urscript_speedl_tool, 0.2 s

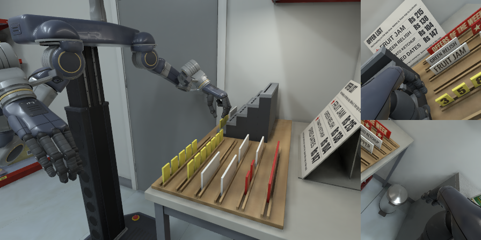R -258 203 383, 0 100 0, 88 0 -47, 96, tips 15 -12 123, 21 106 124, 4 106 125, -13 107 122, -28 104 102. L 161 247 873, 12 99 -6, -88 13 46, 20, tips 15 -29 124, 24 -65 126, 7 -64 125, -10 -40 63, -22 -39 57. Base. Camera 378, -1 29 96, 100 3 0

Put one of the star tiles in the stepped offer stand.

speedl(in_tool([0.000, 0.000, 0.000, 0.00, 0.00, 0.00]), a=5) # right
rq_move(0) # right
set_thumb([0.000, 0.000, 0.000]) # right
set_index([0.000, 0.000, 0.000]) # right
set_middle([0.000, 0.000, 0.000]) # right
set_ring([0.000, 0.000, 0.000]) # right
set_little([0.000, 0.000, 0.000]) # right
speedl(in_tool([0.195, -0.114, 0.019, -0.04, 0.00, 0.00]), a=5) # left
rq_move(201) # left
set_thumb([0.000, 0.000, 0.000]) # left
set_index([0.000, 0.000, 0.000]) # left
set_middle([0.000, 0.000, 0.000]) # left
set_ring([0.000, 0.000, 0.005]) # left
set_little([0.000, 0.000, 0.000]) # left
set_base([0.000, 0.000, 0.00])
